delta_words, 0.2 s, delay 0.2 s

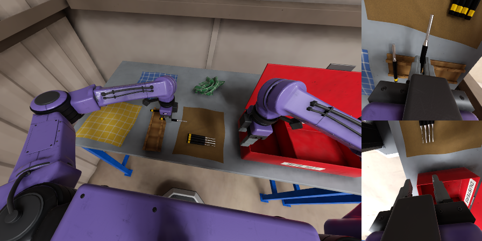R 237 431 220, 0 100 0, 13 0 99, 50. L -60 536 372, -1 100 0, -13 0 -99, 12. Base. Head 9 56. Camera 602, 0 83 56, 100 0 0

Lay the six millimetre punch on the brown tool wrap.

R right 0 close 1 L right 74 down 2 near 45 cw 2 close 4 B500500500 E500499
